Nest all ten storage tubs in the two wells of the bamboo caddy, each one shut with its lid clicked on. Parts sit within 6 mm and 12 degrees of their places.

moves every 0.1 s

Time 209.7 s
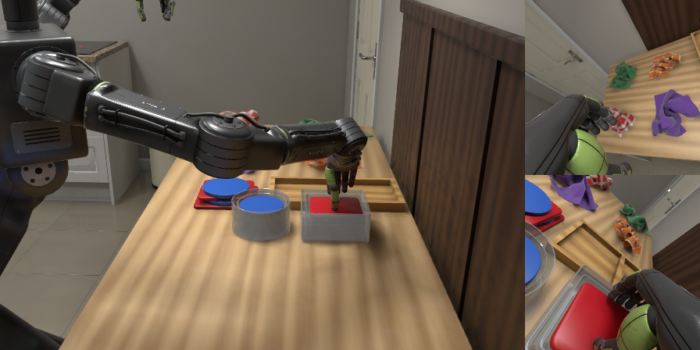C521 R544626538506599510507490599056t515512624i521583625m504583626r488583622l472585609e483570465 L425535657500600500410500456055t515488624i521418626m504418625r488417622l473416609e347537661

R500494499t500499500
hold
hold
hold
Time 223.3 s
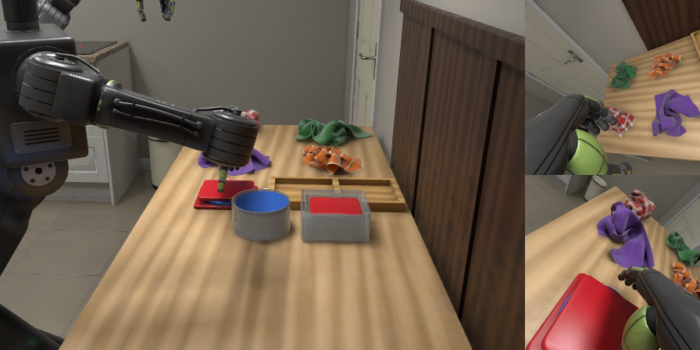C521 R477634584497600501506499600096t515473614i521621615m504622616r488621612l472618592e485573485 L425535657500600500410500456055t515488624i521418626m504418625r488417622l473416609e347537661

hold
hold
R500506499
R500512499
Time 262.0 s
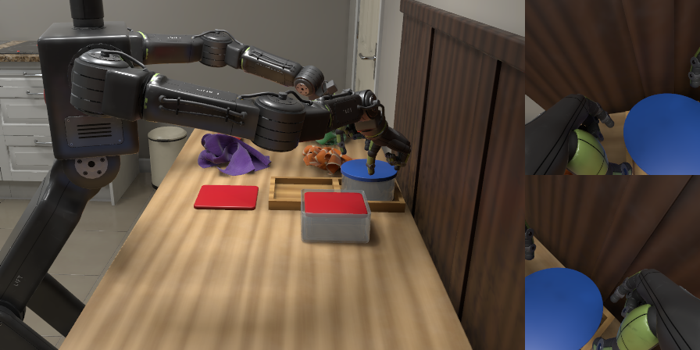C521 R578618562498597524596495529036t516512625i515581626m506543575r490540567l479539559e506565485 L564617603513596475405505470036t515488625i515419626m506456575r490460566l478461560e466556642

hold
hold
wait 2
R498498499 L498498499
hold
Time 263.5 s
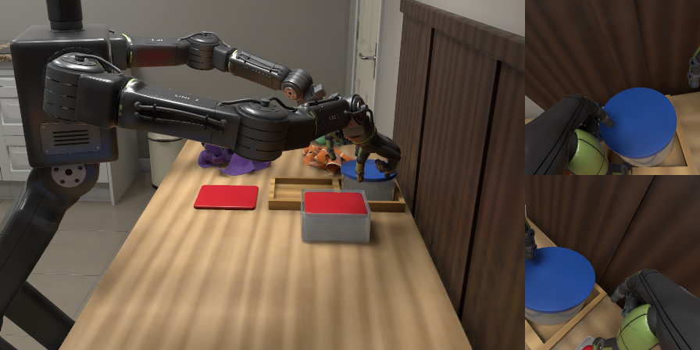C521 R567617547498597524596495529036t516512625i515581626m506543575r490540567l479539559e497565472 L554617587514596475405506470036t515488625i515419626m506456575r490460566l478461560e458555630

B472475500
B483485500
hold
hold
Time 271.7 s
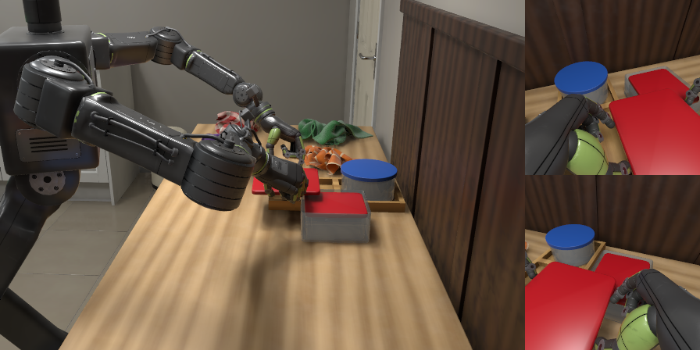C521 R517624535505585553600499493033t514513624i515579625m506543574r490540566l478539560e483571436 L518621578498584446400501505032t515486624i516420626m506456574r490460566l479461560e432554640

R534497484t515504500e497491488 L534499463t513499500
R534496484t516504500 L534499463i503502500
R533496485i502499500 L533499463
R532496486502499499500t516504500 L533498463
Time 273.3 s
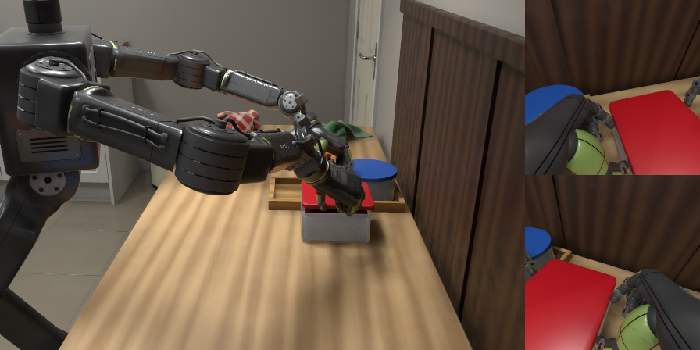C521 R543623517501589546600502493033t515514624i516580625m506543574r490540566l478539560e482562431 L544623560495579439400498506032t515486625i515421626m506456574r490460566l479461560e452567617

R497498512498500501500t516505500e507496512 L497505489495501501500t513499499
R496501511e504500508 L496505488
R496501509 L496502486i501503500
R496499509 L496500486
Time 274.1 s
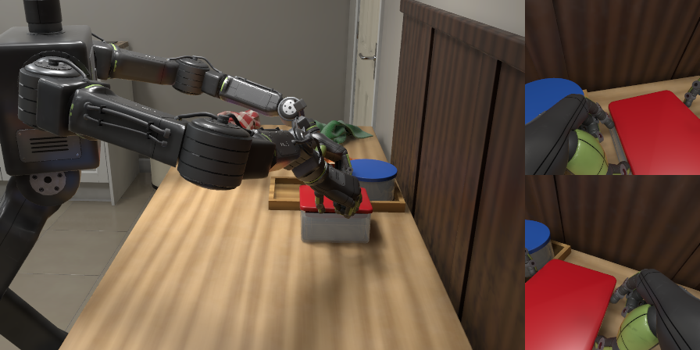C521 R542624516501590544600502493032t515515624i515580626m506543574r490540566l478539560e482561431 L543626559495578437400499506033t514486624i514420625m506456574r490460566l479461560e451570617

R495502508505500497500i501497500 L495500486501501498500
R496503509504500498500 L495501487501501499500i502503501
R496503509503500499500 L496503487
R496502509503500499500 L496505487499500500500
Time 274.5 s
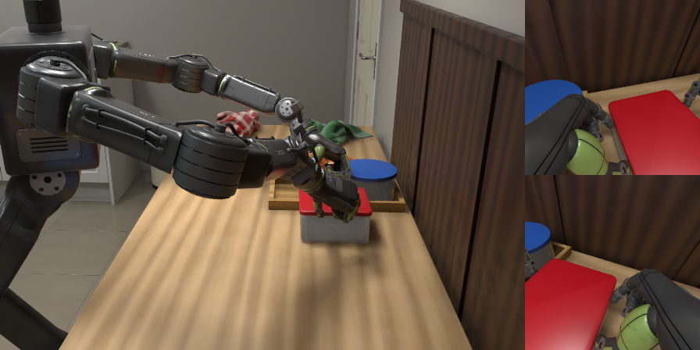C521 R542627516504589546600499493032t515515624i515580626m506543574r490540566l478539560e481564430 L543626559497580439400501506032t514485625i514420626m506456574r490460566l479461560e451569617

R497501509 L496505487i502503500
Ri501496500 Li502503500
Rt514503500
Lt512498500
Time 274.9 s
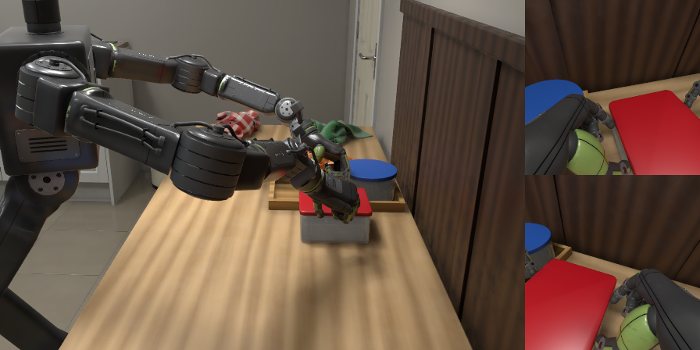C521 R541627516504588547600499494031t515515624i515579626m506543574r490540566l478539560e481564430 L543626559497580439400501506032t515485625i515421626m506456574r490460566l479461560e451569617

Rt514500500i501500500 Lt511501500i502500500
R499499505t514499500 L499504493t511502500
R501498501i501501499 L502503499i502499500
R502497499498501500500t513499500i501502500 L502502502502500499500t510502500
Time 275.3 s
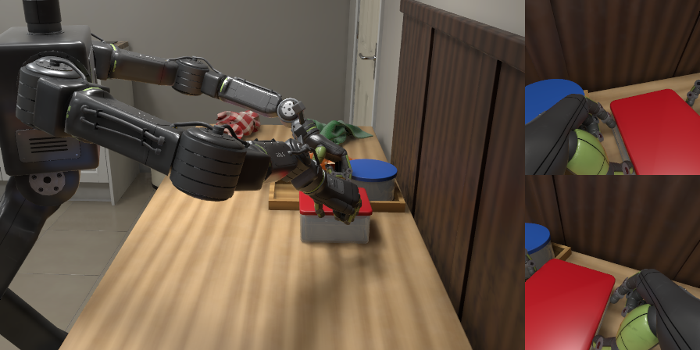C521 R542627515504588547600499494033t519513624i516579625m506543574r490540566l478539560e480564429 L544627560496579439400500507034t519488625i517421626m506456574r490460566l479461560e451571616

R500496498494501500500t511499500i500503500 L500500503507500499500t507501500i499498500e506487498
R498493500492500499500t507500500i499502500 L498492501512499499500i498498500
R498490501492500499500t504500500i499501500 L498484498515498499500t502500500
R498489502492500500500t503499500 L498480497516499498500t501500500
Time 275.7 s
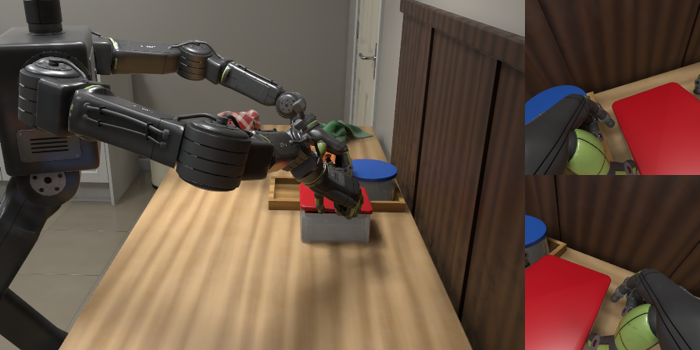C521 R542624514504593537600498494035t525512625i515582625m506543574r490540566l478539560e482561431 L544624561498589455400501506036t522488625i515419626m506456574r490460566l479461560e454560616

R499491504493500500500t501499500 L498482496516499498500t499500500
R499494510494500500500t500499500 L498488490512499499500t497500500
R499497517496500500500t498499500e510495520 L498494484506499500500t497500500
R499499520501500500500t497500500 L498499481499500500500t499500500
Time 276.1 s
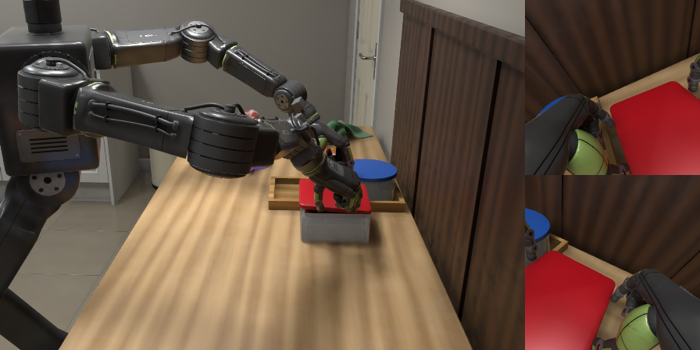C521 R543623517503596529600498494037t515510625i514581625m506543574r490540566l478539560e485559436 L544621558500595469400502506036t511488624i514418626m506456574r490460566l479461560e458547611

R500499521505500500500t501501500 L497501480495500500500t504500500
R498502519506499500500t504502500 L496504481494501501500t508501500
R496501518505498499500t507501500 L496506481t510502501i503502500
R495502518t509500500i504498500 L495507481497503500500t511503501i504503500
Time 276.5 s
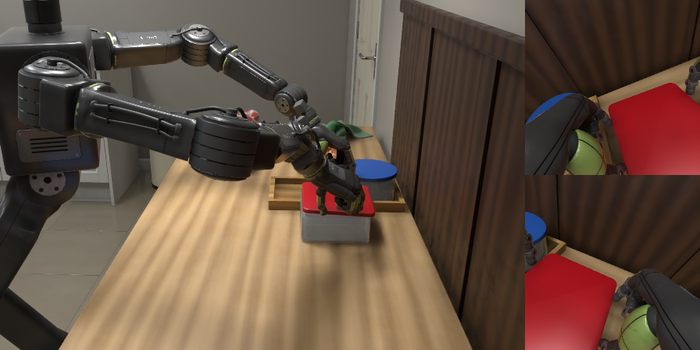C521 R544625518505595532600498490036t509513624i512585625m506543574r490540566l478539560e486560438 L544623557500594466400501503035t509486624i512416625m506456574r490460566l479461560e458549611

R495505518t511499501i504497501 L494507481t512503501i504504500
R494508518t513499501i505496501 L494508481t513503500
R494510518t514500501 L496509480t514504500i505505500
R494511518t515500500i505495501 L495509480i505505501
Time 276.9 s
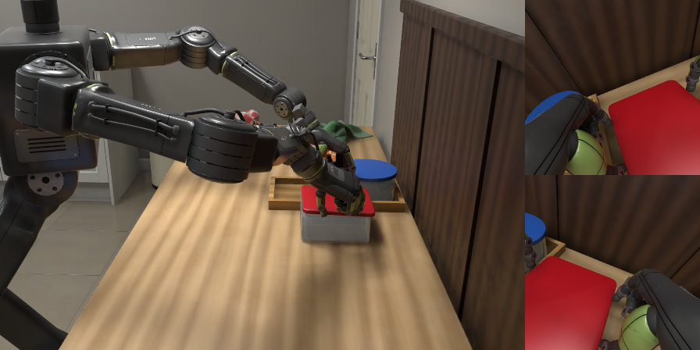C521 R544626518507594532599496490037t509512624i513584625m506543574r490540566l478539560e486562438 L544625557501594467400502503036t510488623i513416624m506456574r490460566l479461560e458550610

R494512518t517500500i506495501 L495509480t515503501i506505501
R494512518t518500501i506494502 Lt515503501
Rt519500501 Lt516503501
Rt514500501i505495501 Lt517502501i507506501
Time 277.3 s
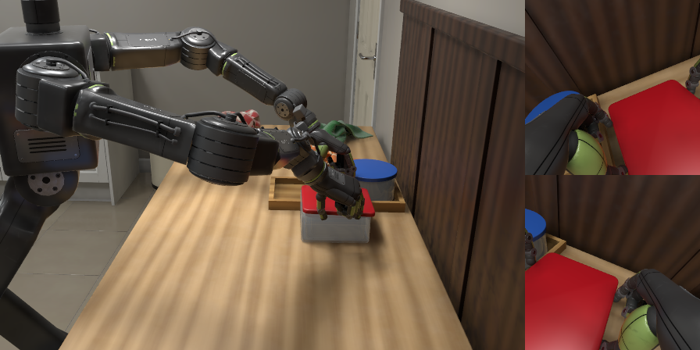C521 R544628518506595532600497491037t510511624i513583626m506543574r490540566l478539560e486563438 L545625557501594466400503503037t511489624i513418625m506456574r490460566l479461560e458551610

Rt508506501i504494500m500500499r500500499l501500499 L493507480
R493502518t506511500i503490499m500500497r500500497l501500497 Lt518500500
R493496517t506515499i503485499 L493500480t518500500i508505501
R494488517t507513499i504486499m500500497 L493493479t518502500i508503502
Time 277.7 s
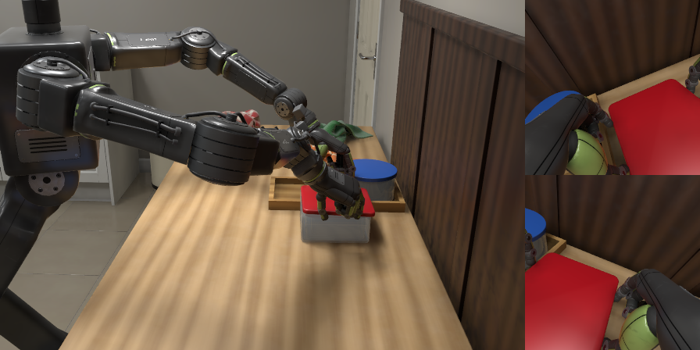C521 R544628518505595532600498490033t507516623i512584625m506544572r490540563l479539557e486563438 L544625558500594467400502504037t513490624i514418625m506456574r490460566l479461560e458551610

R494485517t508508500i503488500m500500499 L494489479
R493484516502495500500t509501501i503493501m500500502r500500501l500500502e503497506 L494487480t510501501i505502501e503493495
R492487510498495500500t508496501i502497500m500500503r500500502e504490507 L494490487502503500500t508498500i505500500e503492492
R493490502493496500500t509495501i503497500m500500503 L495493496507503500500e503490492
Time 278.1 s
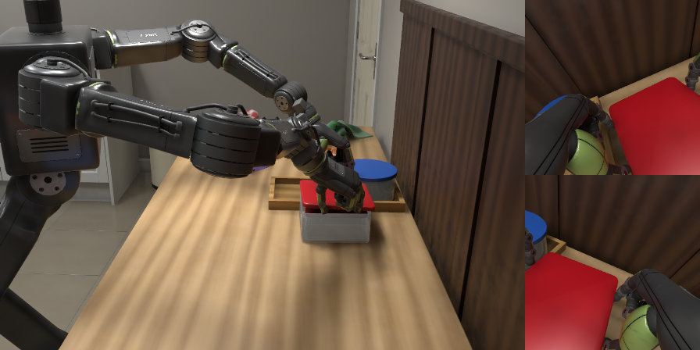C521 R544624518504595530600499491034t506515623i512585625m506543573r490540564l479539558e486559438 L544621557500595469400501504038t515491625i514420626m506456574r490460566l479461560e458546610

R495496496493496500500t510496501i503496500r500500502l500500501 L497498503506502500500t508497500
R497501492t510497501i503496501l500500501 L499501508t506497500
R498501493500499500500t508498501i503496501 L499501508i500499500
Rt503499500i501499500 Lt499498500i497499500
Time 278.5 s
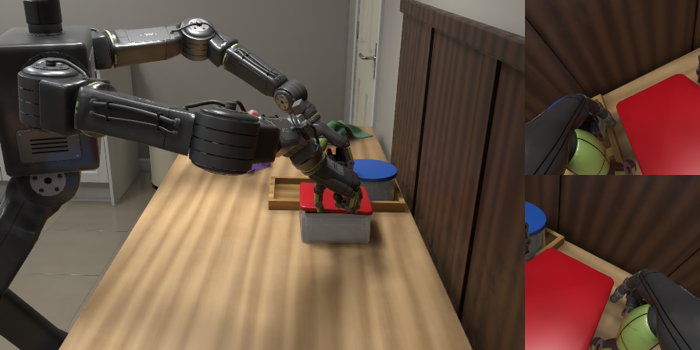C521 R542623515503597524600498494036t519510625i516580626m506543574r490540566l479539559e486558437 L544621560500597474400501506035t522488625i518419626m506456574r490460566l479461560e458545610

Rt498501500i500501500 Lt495500500
Rt496501500 Lt494501500
Rt497501500i499501500
hold
L498499501t499500500
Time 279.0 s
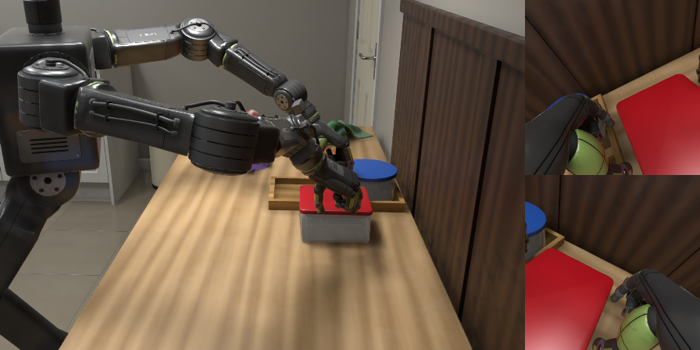C521 R542623515503597524600498494036t515511625i515582625m506543574r490540566l479539560e485558437 L544621560500597474400501506036t516488625i516418626m506456574r490460566l479461560e458545610

R499499501 L497499501
L497499501
hold
hold
R502495501500500502500t500503500i500498500 L502495502500499502500t499498500i499502500
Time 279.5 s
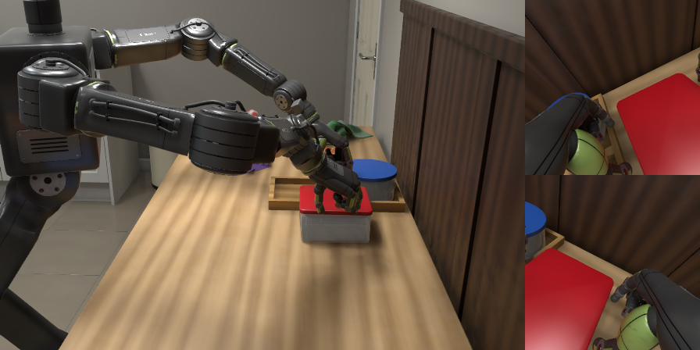C521 R542623515503597524600498494036t515511625i515582625m506543574r490540566l479539560e486558437 L543621560500597474400501506036t515488625i516418626m506456574r490460566l479461560e458545611

R505492502500499504500t500505500i500494500r500500499 L504492502500499504500t500495499i500505499
R504493502500499503500t500503500i500498500r499500500 L502494501500500503500t500499500i500501500
Rt500508499i500492499m500500499r500500499l500500499 Lt501492499i501508499m500500499r500500499l500500499
Rt500499500i500502500m500500501r500501500l501500500 Lt500501500i500499500m500500501r499500500l501500500
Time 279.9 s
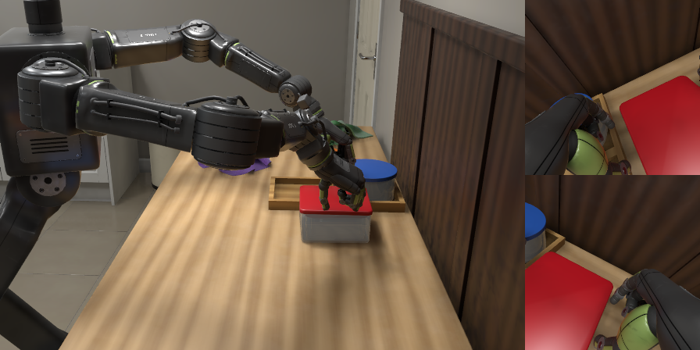C521 R544622515499597525600503495029t515516625i515577625m506543574r490540566l479539559e486556438 L545620561496597474400497505030t515485624i515422625m506456574r490460566l479461560e458546610

Ri500502500m500500501 L498498500m500500501r499500500l501500500
Rm500500501r500500501l500500501 Lm500500501r500500501l500500501
R499499501
R497497500500501499500 L497498500500500499500m500500499
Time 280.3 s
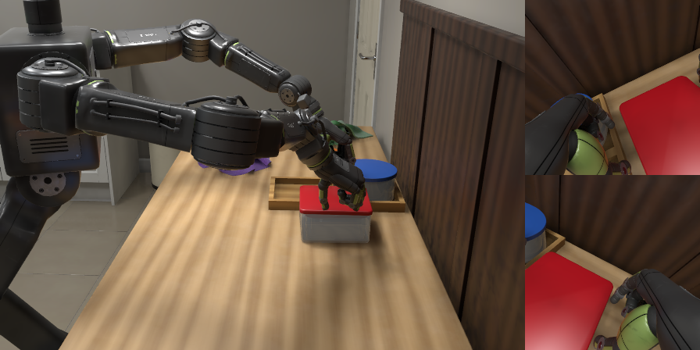C521 R544621515499597525600502495032t515514625i515579625m506543575r490540566l479539560e486556438 L545620561496597474400497505032t515486624i515421625m506456575r490460566l479461560e458546610

R492493499500502497500 L494497499499502497500
R491492498500503497500 L493497499499502496500l500500499
R495494499500502498500
L498499500
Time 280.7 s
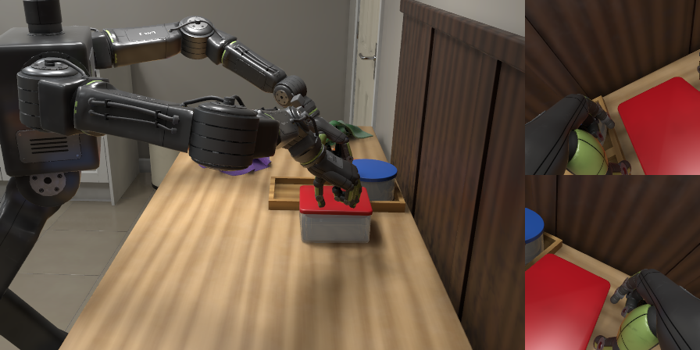C521 R542619515503597525600499492032t515514625i515579625m506543575r490540566l478539560e486556436 L543619560499596474400501507032t515486624i515421625m506456574r490460567l478461560e457544612

hold
hold
R498506499e500500500 L499505498
R497512497501500500500 L498510496
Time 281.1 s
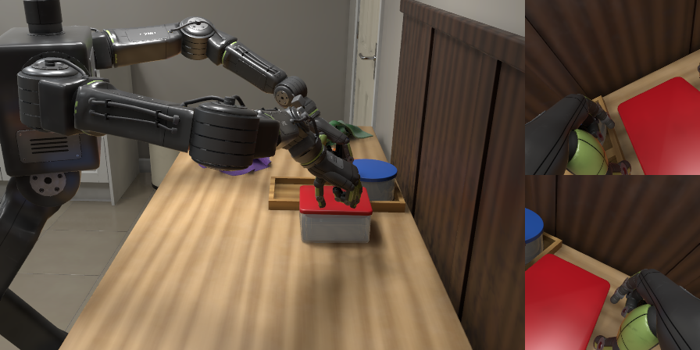C521 R542620515503597525600499492032t515514625i515579625m506543575r490540566l478539560e486556436 L543620560499596473400501507032t515486624i515421625m506456574r490460567l478461559e457545611

R498513498 L498513497
R499511500 L499511498
R499507502 L499507499
R499504503 L498503498
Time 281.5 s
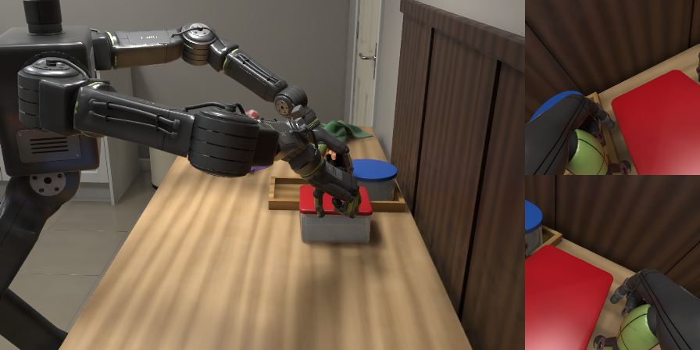C521 R542626514503597525600499492032t515514625i515579625m506543575r490540566l478539560e485559436 L543625559499596473400501507032t515486624i515421625m506456574r490460567l478461559e458548610

R499501506 L498501495
R499499508 L498499492
R499498509 L498499492
R499498509t501500500 L497498492500501500500
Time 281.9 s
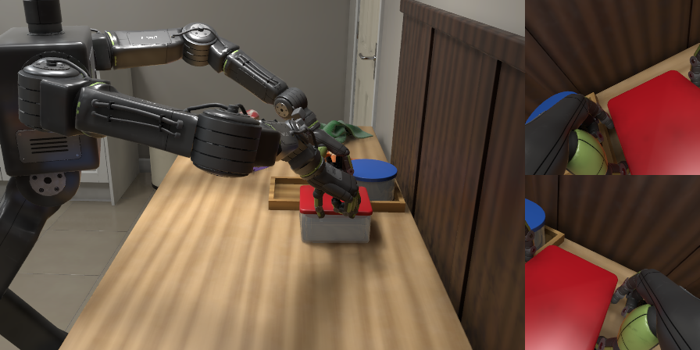C521 R542626516503597525600499491032t513514624i515579625m506543575r490540566l478539560e486559439 L543626557499597474400501507032t513486624i515421625m506456574r490460567l478461559e459548608

R498498508 L497498492
Rt504500500 Lt503500501
Rt505500500 Lt505500501
Rt506500500
R498498506502499500500i502500500 L498499494498501500500
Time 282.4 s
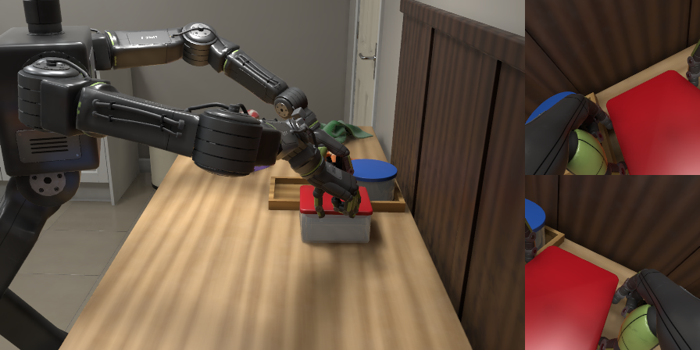C521 R542626517503597524600499491032t511514624i514579625m506543575r490540566l478539560e487559439 L543626557499597475400501507032t512485624i514421625m506457574r490460567l478461559e459548608

R498496505506499500500t507500500 L498497496494501500500t506500501i502500501
R498494504510499499500t508500501i503500501 L499495499490501500500t507500500i503500501
R498492503514499498500t508500501 L499493500486501500500
R497490502516499499500t508500501i503499501e491504483 L498491499484501501500t507501500
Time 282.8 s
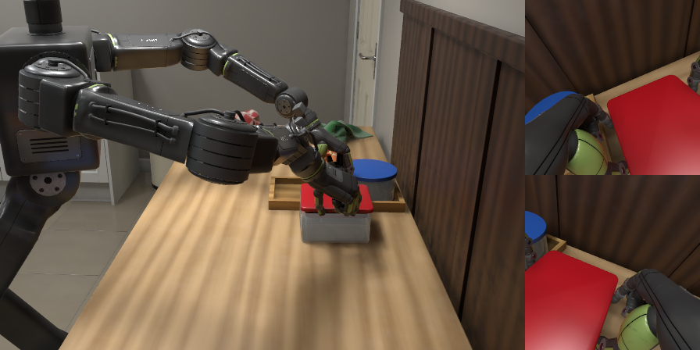C521 R542625517504593536600499491032t513515624i515580626m506543575r490540566l478539560e484561434 L544624558498593463400501507032t513485624i515420626m506457574r490460567l478461559e457553613

R497486502517499499500t508500500e491503484 L497489497483501501500t507501500
R498486502517498499500e490504484 L497488497484500500500t507501500i502501500
R498494504511497499500 L496495496489499500500t507501500
R499501506505496499500t507500500 L495502495495497500500t507501500
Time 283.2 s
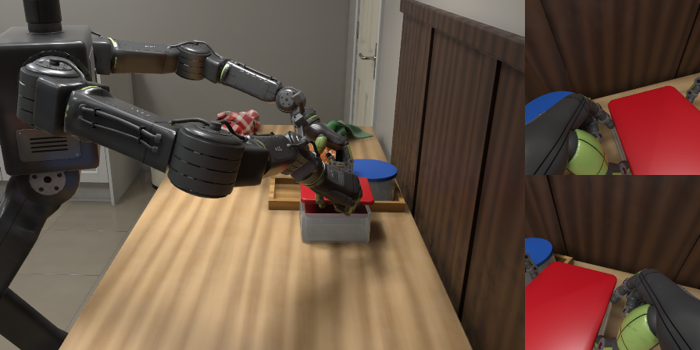C521 R542621516505584554600499492032t515514624i516580626m506543575r490540566l478539560e480562427 L544620558498584445400501506032t514486624i515421626m506457574r490460567l478461559e453560618

R499502506i501499500 L495503494i502500500
R499499506501498500500
L497499494
L497499494t507500501
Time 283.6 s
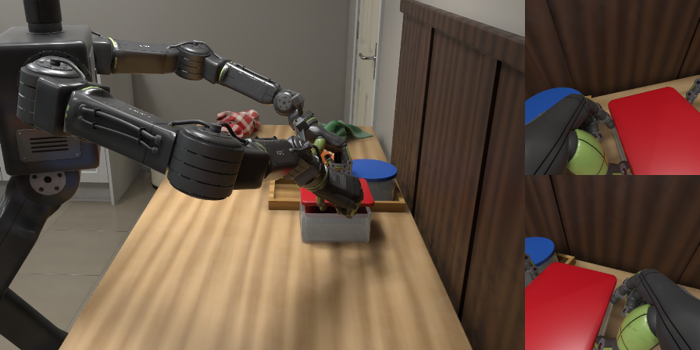C521 R543622516504583555600499494032t515514624i516579626m506543575r490540566l478539560e480563427 L543622559499583445400501503032t515486624i515421625m506457574r490460567l478461559e453560618

R497498507 L497500494
R498501508499498502500i501500499 L497505495497500502500
R499504508497498504500 L498510495495500504500
R499504508 L498510495
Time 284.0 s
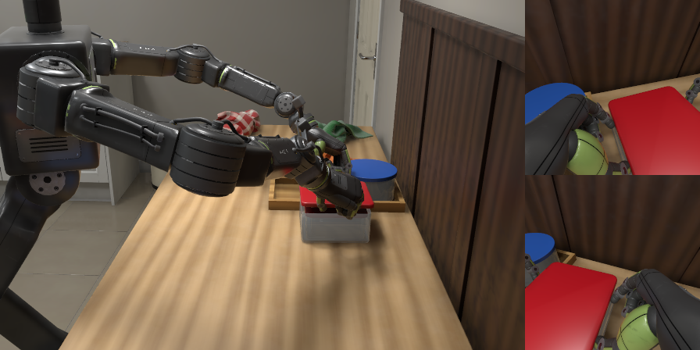C521 R543624517501585553600502496032t515514624i516579625m506543575r490540566l478539560e481562429 L543624559497582442400498503032t515486625i516421625m506457574r490460567l478461559e452564618

R498504507 L498507494t507500500i501500500
R497502505500499500500i500500501 L497503492
R496500504t507501501 L496499491
R495499504 L495498491
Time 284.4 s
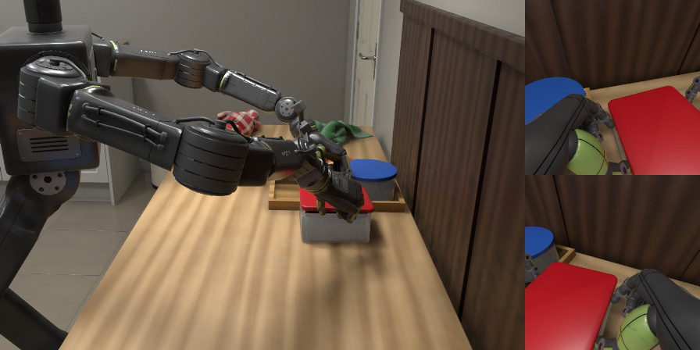C521 R543626517500586552600503496032t515514624i515579625m506543575r490540566l478539560e481562430 L543627559496581442400497503032t515486625i515420625m506457574r490460567l478461559e452565617

R494499504502500499500 L495498491499500499500
R495500504503500498500 L495499491500500498500
R495502504503500498500i501499500 L495500491501500498500i501501500
R495503504503499498500 L496500491502501498500
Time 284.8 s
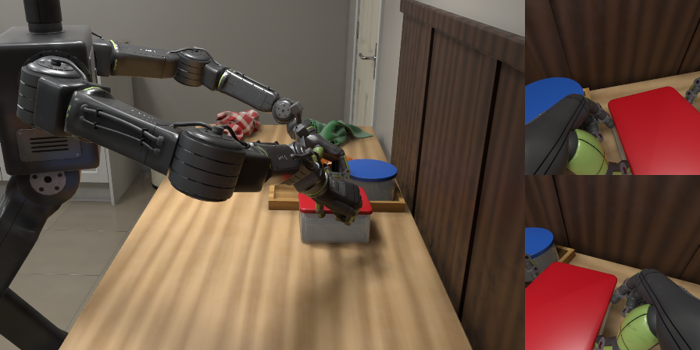C521 R542627516502585553600501496032t514515625i515580625m506543575r490540566l478539560e480564428 L542627558498582443400500502032t515485624i515420625m506457574r490460567l478461559e452564618

R496504505504499498500t508500500 L496502492502501498500
R497504505503500498500 L497503492
R497503505 L497503493
R497502506 L497503493
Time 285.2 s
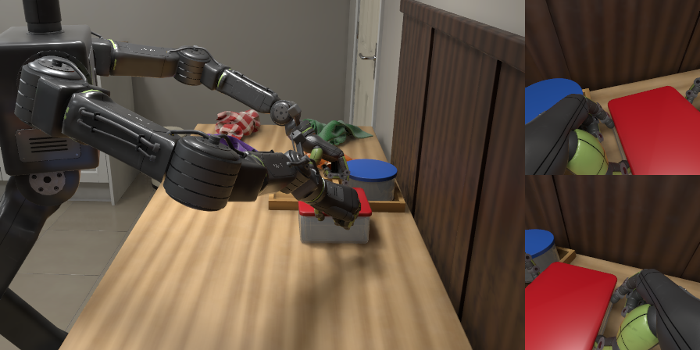C521 R542629516504583555600498496032t515515625i515580625m506543575r490540566l478539560e479567427 L542628558500583445400502503032t515485624i515421625m506457574r490460567l478461559e452564618

Li500501501
hold
hold
R498500501t507497499i500502500 L498501500t506504500i500498500
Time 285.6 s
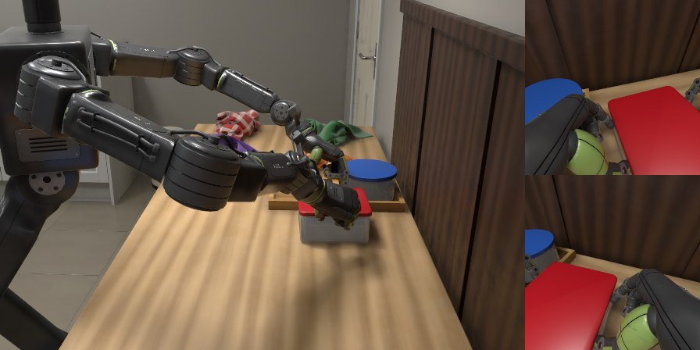C521 R542629515504583556600498496032t516515625i515579625m506543575r490540566l478539560e479567427 L542628558500583444400502503032t515485624i515421626m506457574r490460567l478461559e452564618

R499498497t507496499 L499500506500500500500i501497500
R500498495497500500500i500503500 L500499508503500500500t505505500
R499496495492500500500t502496500i500501500 L499496507507500500500i500499500
R498489498489500500500t497499501e508484508 L499488504510500499500t497501500e508471496
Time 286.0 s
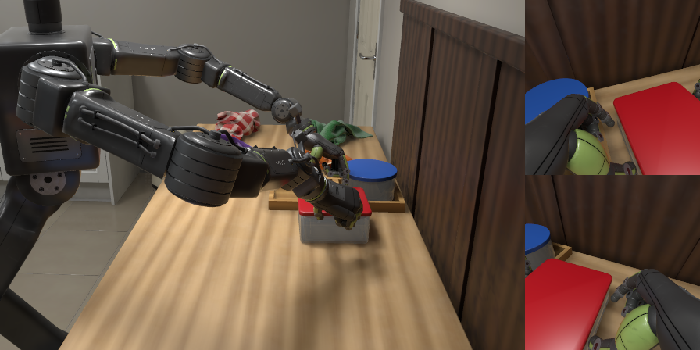C521 R542628513503587549600499497037t522510624i515582625m506543575r490540566l478539560e479565427 L542627561499587450400501503038t521490624i516418626m506457574r490460567l478461559e452562618

R498482501488501500500t494501501e510480511 L499482500512500499500t494499500e511462492
R498480502488501500500t494502500 L499480498512500500500e509466490
R498483504489500501500 L498483497511499501500e506473489
R499490510491500501500 L498489491509499500500t499499500e508482486
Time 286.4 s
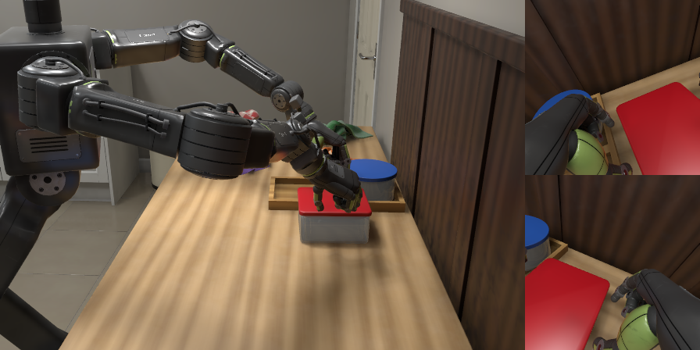C521 R542621514502594534600499496036t515512624i515582625m506543575r490540566l478539560e483557431 L542620560500594466400501503037t515489624i515418626m506457574r490460567l478461559e456547614

R499496516495500500500 L499495485505500500500e509489483
R499499518501500500500 L498499483499500500500e507499488
R499500516505500500500 L498501484495500500500e503507495
R499502510 L498503490
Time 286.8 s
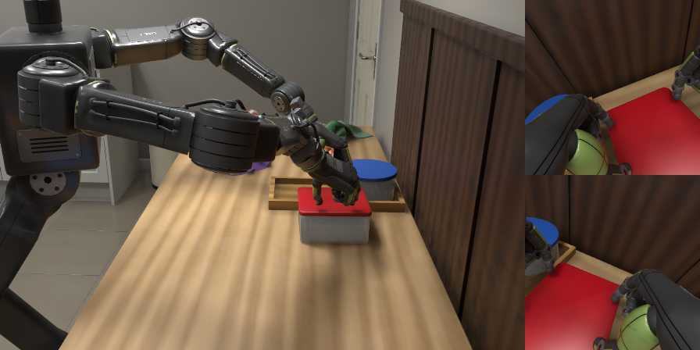C521 R542621521502593536600499496036t515512624i515582625m506543575r490540566l478539560e486557437 L542620553500593464400501503036t515489624i515418626m506457574r490460567l478461559e458545610

R499504504 L498504497
R499506501 L498506500
R499506500 L498506500
R499506501 L498506500
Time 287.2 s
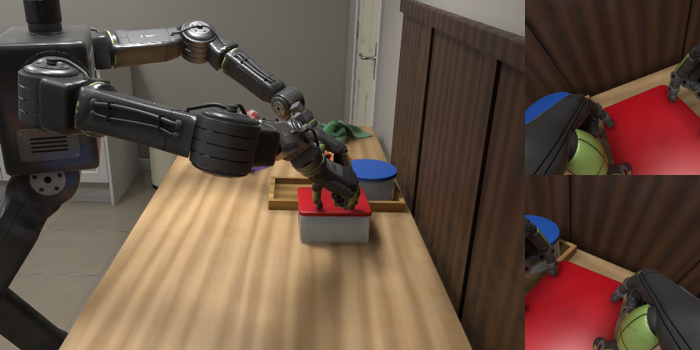C521 R542624521502593536600499496036t515512624i515582625m506543575r490540566l478539560e486559438 L542623553500593464400501503036t515489624i515418626m506457574r490460567l478461559e458547609

R498506501 L498506500
R498509501 L498509500
R499512501t500500501 L499512500
R499513501 L499513500i500500499
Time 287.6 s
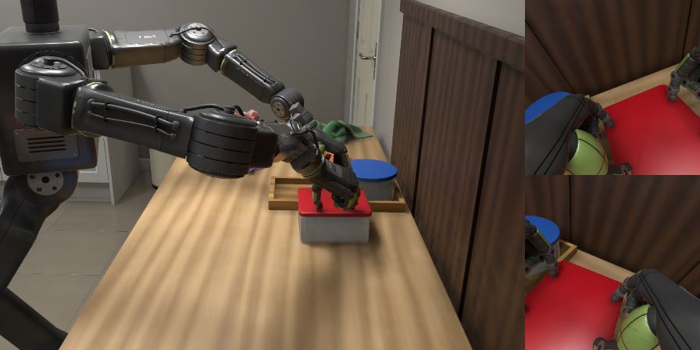C521 R542624521503593537600499496036t515511624i515582625m506543575r490540566l478539560e486560438 L542623553500593464400501503036t516489624i515418626m506457574r490460567l478461559e459548609

R498514501 L498514500
Rt499500501i499500500
L499514500500500500500
Lt499500501
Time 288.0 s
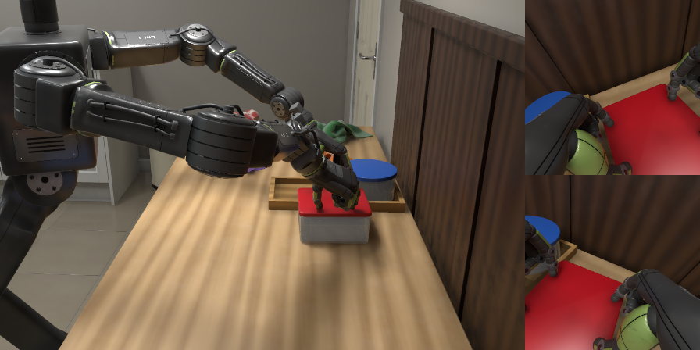C521 R542624521502593537600499496036t515512624i515582625m506543575r490540566l478539560e486560438 L542624553500593464400501504036t516488624i515418625m506457574r490460567l478461559e459549609

Lt498500501
R498513501 L499513500i499500501
R498507501 L499506500
R498500500t499498500i499502500 L500499500t498503500i500498500
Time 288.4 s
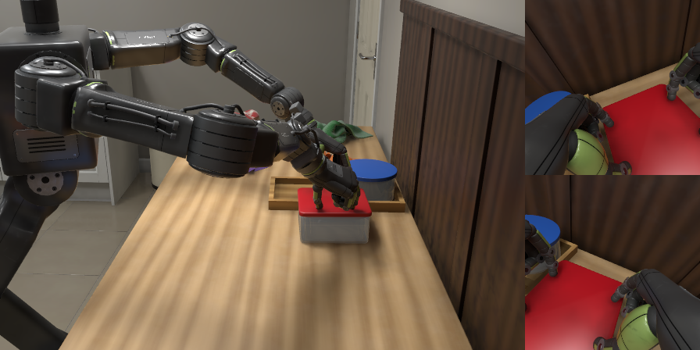C521 R542624521501593536600500496035t515512625i515582625m506543575r490540566l478539560e486560438 L541623553499593464400500504035t515487625i515418626m506457574r490460567l478461559e458548609

R499494500500501499500t500497500i500502500 L500493500t498504500
R498489499499501499500t499499500i500499500 L499489502501500499500t498502500i501500500
R497488492494500499500i501499500e501488499 L497488509506500499500t500499500i500501500e500486499
R497492484489500499500t500501500e501486500 L497492516510500499500e500483496
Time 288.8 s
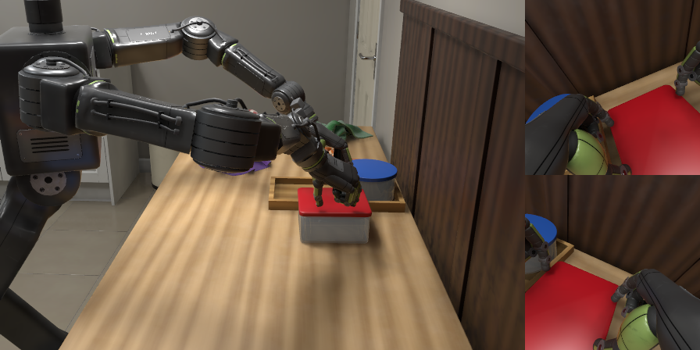C521 R542621519502595530600499496037t514511625i515582625m506543575r490540566l478539560e486557437 L542620556500595470400501504037t514489625i515418625m506457574r490460567l478461559e458544610

R498498483492500499500e499492497 L498497517507500499500t501499500e499493500
R499503486t501503500i500497500 L499502514503500500500t501497500i500503500
R499508493t501506500i500493500m500500499r500500499l500500499 L499509509t501494500i500507500r500500499
R499512499t501503500i500498500 L499512503t501497500i500502500
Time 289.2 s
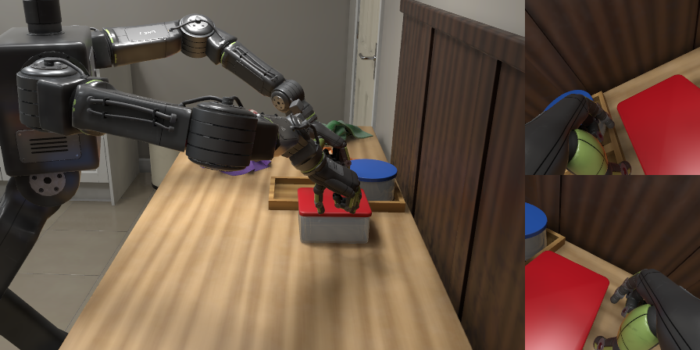C521 R542623514502597526600499496031t515515625i515578625m506543574r490540566l478539560e485556435 L542623561500597474400501504031t515485625i515422625m506457574r490460566l478461559e458543611

R499514502t500508499i500491499 L499515501t501492499i501509499m500500499
R498514502t500499500i500502500l501500500 L499513500t500501500i500498500m500500501
R498509502r500500501 L498509498m500500501
R499505503 L498504497m500500501
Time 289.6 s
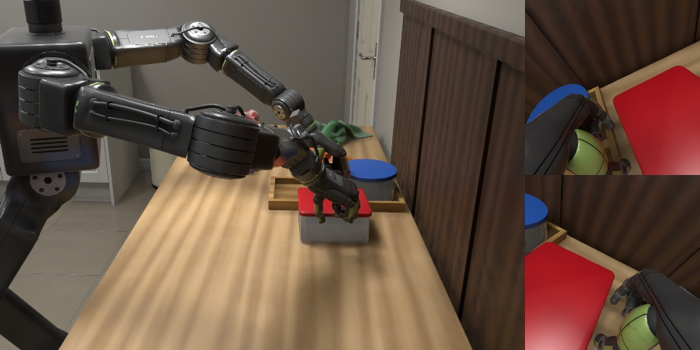C521 R542628514502597526600499496029t515516625i515577625m506543574r490540566l479539559e485559436 L542628560500597474400501504029t515484625i515422625m506457574r490460566l478461559e458547610

R499501506 L498502495e501509499
R499499508 L498500493e501509499
R499498510 L498499492
R499499510 L498499490
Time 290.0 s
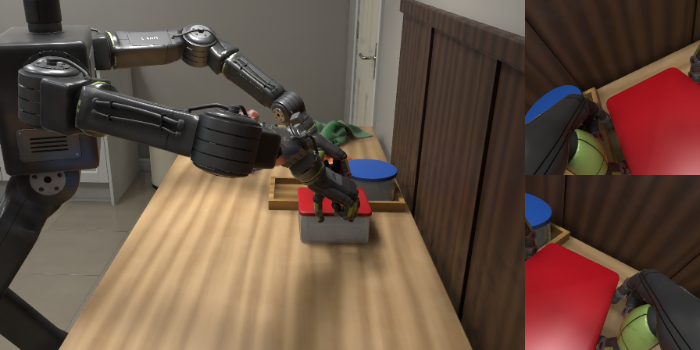C521 R542629517502597525600499495032t513514625i515579625m506543574r490540566l479539559e486560439 L542628558500597475400501504032t513485625i515421625m506457575r490460566l478461559e459549609

R498499508 L498499493
hold
Rt504500500 Lt504500500
Rt505500500
R498498506 Lt505500500i502500500
R498497506t506500500i502500501 L498497495
R498494506t507500500 L498495495t506500500
